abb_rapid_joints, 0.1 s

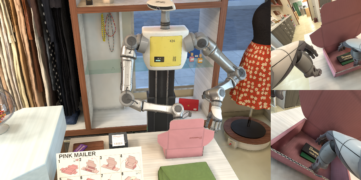R joints 32 13 -81 90 -5 -79 89, 497 71 32, 0 0 -100, 100 5 0, 96, tips 10 -5 134, 25 107 136, 7 107 135, -12 108 132. L joints -1 51 -41 127 9 -56 75, 463 239 132, 2 -34 -94, -99 -12 3, 49, tips 13 -18 134, 25 -84 135, 7 -84 135, -12 -85 132. Torso joints 920. Base. Camera 1850 -230 1118, -89 1 -45, 2 100 -3
T_ROB_R: MoveAbsJ [32.4,12.7,-80.9,90.5,-4.6,-78.6,88.7], vmax, fine, tool0;
T_ROB_R: g_MoveTo 96.0;
T_ROB_R: Set_thumb [9.5,-5.0,133.7];
T_ROB_R: Set_index [24.6,107.2,135.5];
T_ROB_R: Set_middle [6.6,107.2,135.4];
T_ROB_R: Set_ring [-11.7,107.6,131.8];
T_ROB_L: MoveAbsJ [-1.2,51.4,-40.9,127.2,9.1,-55.8,75.1], vmax, fine, tool0;
T_ROB_L: g_MoveTo 49.2;
T_ROB_L: Set_thumb [13.3,-18.2,133.9];
T_ROB_L: Set_index [25.1,-83.5,135.3];
T_ROB_L: Set_middle [6.8,-83.6,135.0];
T_ROB_L: Set_ring [-11.6,-84.8,131.7];
Set_torso [920.3];
Set_base [0.0,0.0,0.0];

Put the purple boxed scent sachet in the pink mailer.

T_ROB_R: MoveAbsJ [32.5,12.9,-80.5,91.7,-4.3,-79.7,88.2], vmax, fine, tool0;
T_ROB_R: g_MoveTo 95.9;
T_ROB_R: Set_thumb [9.3,-4.9,133.7];
T_ROB_R: Set_middle [6.5,107.9,135.4];
T_ROB_R: Set_ring [-11.7,107.8,131.7];
T_ROB_L: g_MoveTo 49.7;
T_ROB_L: Set_thumb [13.4,-18.6,133.9];
T_ROB_L: Set_index [25.1,-83.9,135.3];
T_ROB_L: Set_middle [6.8,-83.4,135.0];
T_ROB_L: Set_ring [-11.6,-85.3,131.7];
Set_base [0.0,0.2,0.0];
